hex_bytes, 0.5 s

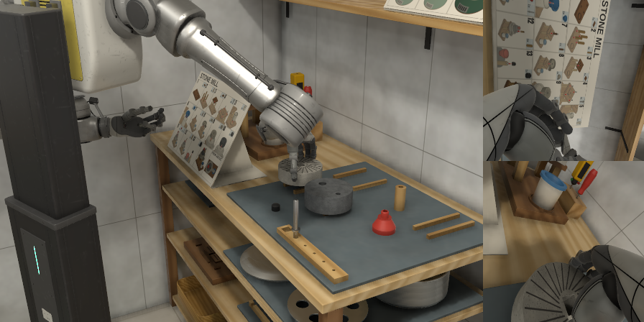R 146 653 1540, -1 100 0, 35 0 94, 104, tips 8 -18 128, 25 121 129, 6 122 130, -12 119 128. L -279 491 1634, 78 -49 -40, -63 -53 -57, 29, tips 15 -28 134, 26 -73 135, 6 -74 135, -11 -44 71. Base. Camera 1520, -1 37 93, 100 3 0

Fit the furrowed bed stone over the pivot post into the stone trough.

96DBA04B080C7F79180008008008008008008008008008008008008007FD8057FD800800800B7B800800800800800800800800800800800800800800800
